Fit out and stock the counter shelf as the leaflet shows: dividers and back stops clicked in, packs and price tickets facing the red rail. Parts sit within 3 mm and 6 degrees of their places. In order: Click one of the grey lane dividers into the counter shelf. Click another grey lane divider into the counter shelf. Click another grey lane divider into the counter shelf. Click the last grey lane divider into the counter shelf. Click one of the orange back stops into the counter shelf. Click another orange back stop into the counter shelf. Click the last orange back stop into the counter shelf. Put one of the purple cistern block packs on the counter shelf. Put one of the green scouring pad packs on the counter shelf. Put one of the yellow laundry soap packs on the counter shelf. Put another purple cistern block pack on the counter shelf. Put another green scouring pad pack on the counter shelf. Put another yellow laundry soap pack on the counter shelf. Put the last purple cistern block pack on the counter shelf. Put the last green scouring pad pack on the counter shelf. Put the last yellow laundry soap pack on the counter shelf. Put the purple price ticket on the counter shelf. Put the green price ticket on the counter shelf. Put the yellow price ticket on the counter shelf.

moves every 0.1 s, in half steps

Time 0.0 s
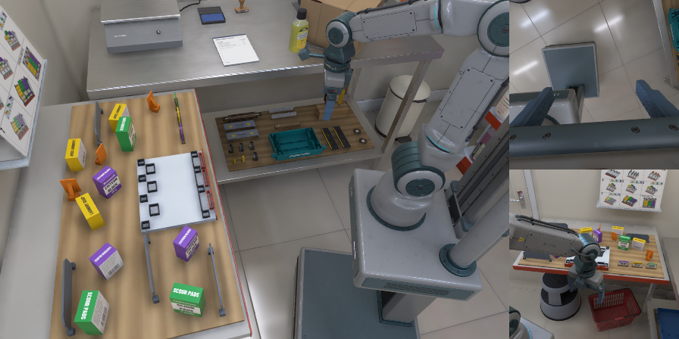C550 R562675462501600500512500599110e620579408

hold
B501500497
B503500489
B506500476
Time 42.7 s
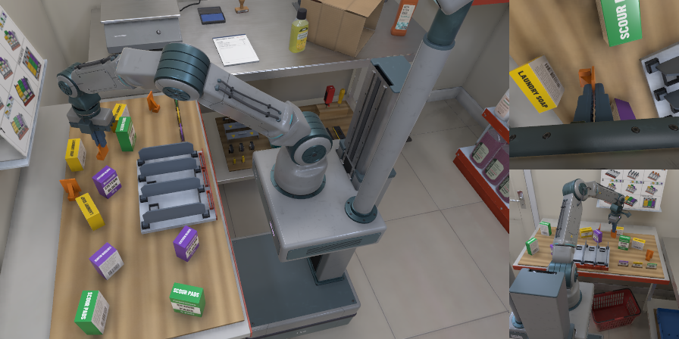C550 R399704448500600500599500489003e473611413

R611418477500468500500
R620428476501466498500
R629442475499466497500
R618474475499470497500
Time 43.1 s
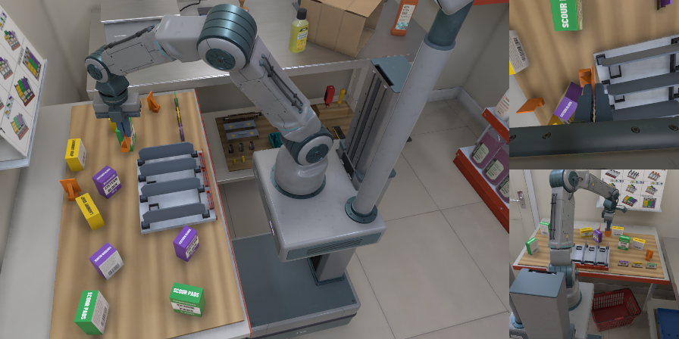C550 R423690442500600500599500513003e497592413

R583536484501480498500
R543580493501490498500
R514582497
R504554500
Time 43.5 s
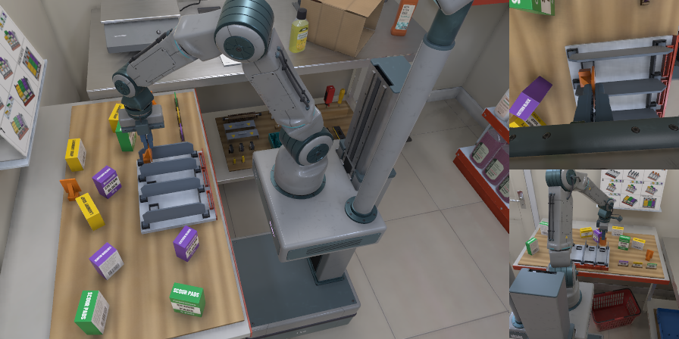C550 R435701440501600500597499523003e501590413

R502524501500500500500
hold
hold
hold
R500512500
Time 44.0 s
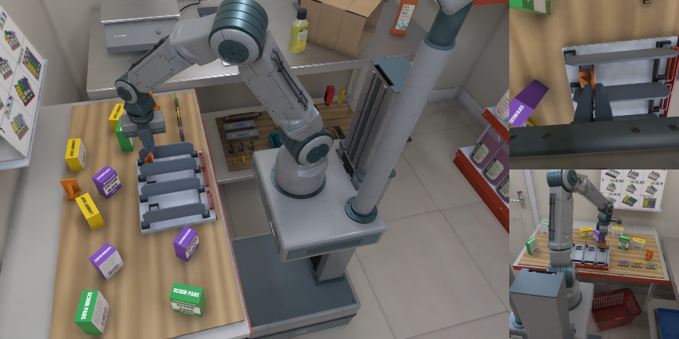C550 R435704440501600500597499523003e499591413

R500524500500498500500
R502528501
R501524503
R502524501e484512492
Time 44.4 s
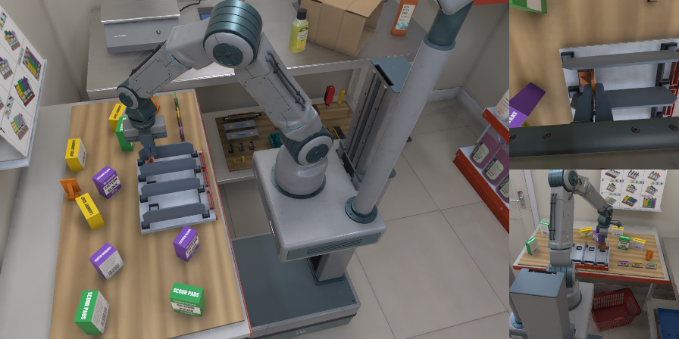C550 R436709440501600500597499524003e496592413

R500524500
R498518499
R500516500
R500508500
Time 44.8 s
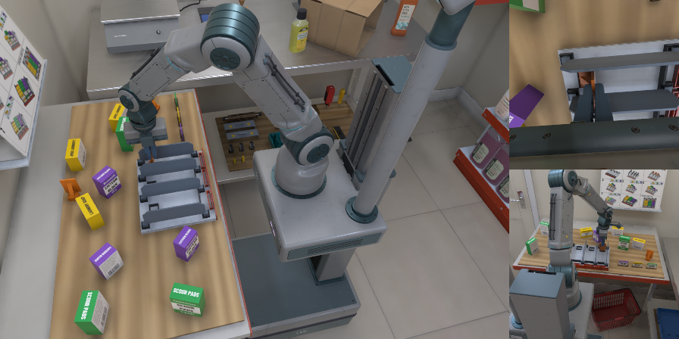C550 R436710440500600500597500524003e494593412

R500498500
R500496500
hold
hold
R500500500
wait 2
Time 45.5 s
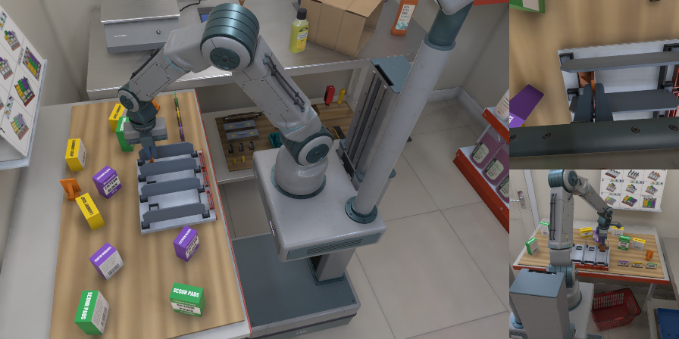C550 R436710440501600500597499524003e495593412

hold
R500500500500500500513
hold
hold
hold
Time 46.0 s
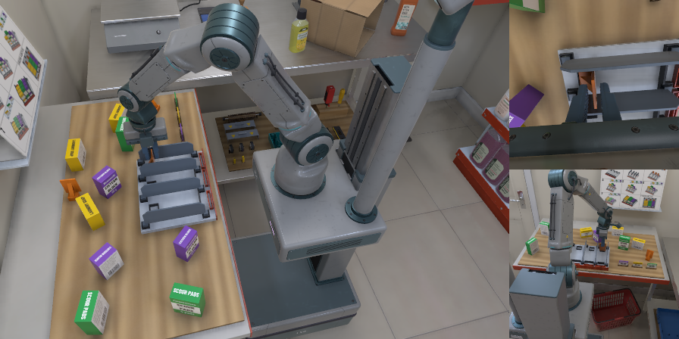C550 R436710440501600500597499524016e495593412

R500490500
R500468500
R489448496500492500500
R462442482500470500500
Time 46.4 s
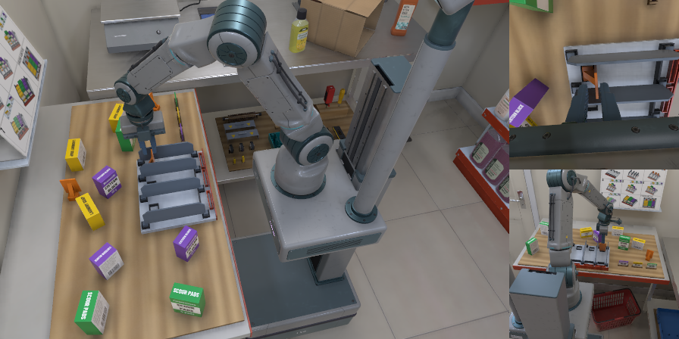C550 R434703439501600500596499528016e498591412

R434452471500450500508
R415470464500434500500
R409484462500428500500
R409492462500426500500
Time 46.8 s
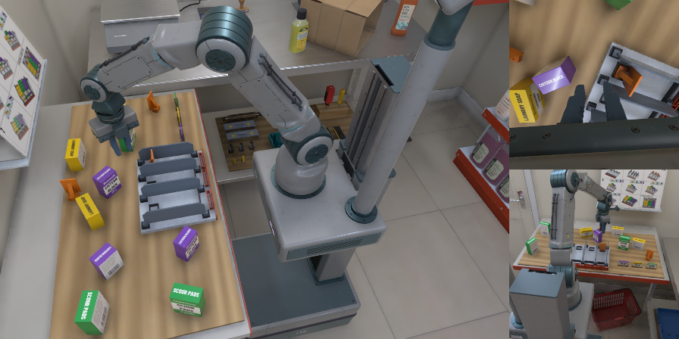C550 R416697432501600500573499569024e492595412

R411496463500424500500
R413500464498424499500
R413504464500424500500
R412506461499424502500
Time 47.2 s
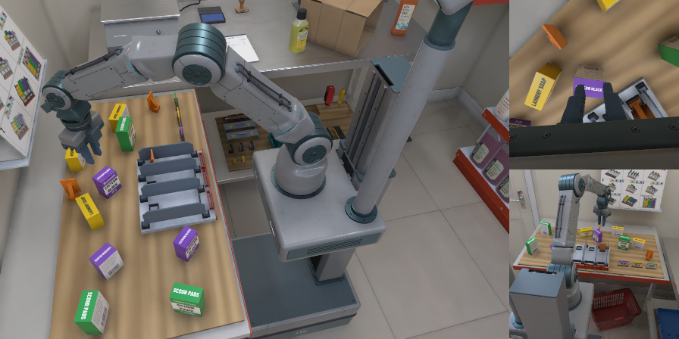C550 R398697425501600501526499597024e480604413

R410510460499428502500
R409518462499434502500
R424530468500446500500
R458542482500470500500
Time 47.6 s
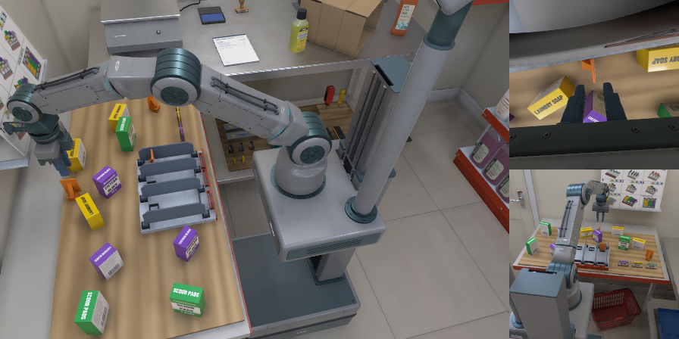C550 R381702417501600500483500599024e467619415

R487540495
R500522500499500502500
hold
hold
